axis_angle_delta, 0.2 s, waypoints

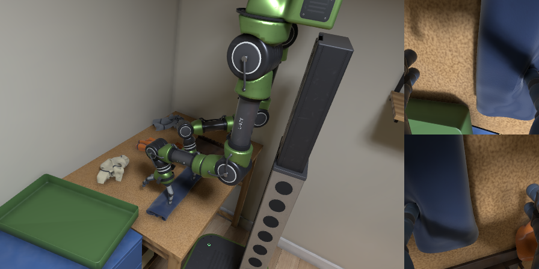R 353 -43 56, 25 -3 -97, 96 -13 26, 125, tips 0 -72 145, 12 70 147, -12 70 147. L 380 160 57, 25 -4 -97, -96 13 -25, 125, tips 0 72 145, 12 -70 147, -12 -70 146. Base. Camera -36 956 939, 25 -81 -52, -92 -37 13

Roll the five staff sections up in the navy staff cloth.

right position: 1.3 -0.2 0.0; rotation: -0.14 -0.99 -0.06 0.5; gripper: 11.3; thumb: 0.0 0.2 0.2; index: 0.0 0.0 0.0; middle: 0.0 0.0 0.0
left position: 1.3 -0.2 0.0; rotation: -0.13 -0.99 0.05 0.5; gripper: 12.1; thumb: 0.0 -0.3 0.1; index: 0.0 0.0 0.0; middle: 0.0 0.0 0.0
base: 0.0 0.0 0.0
